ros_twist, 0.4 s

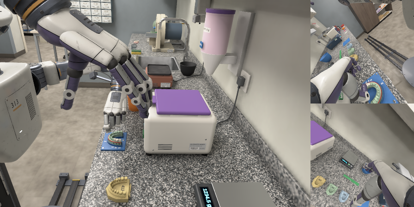R 474 -364 374, 0 0 -100, 100 0 0, 96, tips 15 -12 123, 21 106 124, 4 106 125, -13 107 122, -28 104 102. L 425 -9 85, -3 -5 -100, 11 99 -5, 27, tips 16 -18 107, 16 -76 108, 6 -43 74, -10 -40 65, -22 -40 58. Camera 527 -660 529, 7 89 -46, 100 -6 5

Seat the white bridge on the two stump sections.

right_twist: {linear: {x: 0.000, y: 0.000, z: 0.000}, angular: {x: 0.00, y: 0.00, z: 0.00}}
right_gripper: {position: 0.096}
right_thumb: {thumb_x: 0.000, thumb_y: 0.000, thumb_z: 0.000}
right_index: {index_x: 0.000, index_y: 0.000, index_z: 0.000}
right_middle: {middle_x: 0.000, middle_y: 0.000, middle_z: 0.000}
right_ring: {ring_x: 0.000, ring_y: 0.000, ring_z: 0.000}
right_little: {little_x: 0.000, little_y: 0.000, little_z: 0.000}
left_twist: {linear: {x: -0.047, y: 0.000, z: 0.075}, angular: {x: 0.00, y: 0.00, z: 0.00}}
left_gripper: {position: 0.027}
left_thumb: {thumb_x: 0.000, thumb_y: 0.000, thumb_z: 0.000}
left_index: {index_x: 0.000, index_y: 0.000, index_z: 0.000}
left_middle: {middle_x: 0.000, middle_y: 0.000, middle_z: 0.000}
left_ring: {ring_x: 0.000, ring_y: 0.000, ring_z: 0.000}
left_little: {little_x: 0.001, little_y: 0.001, little_z: 0.002}
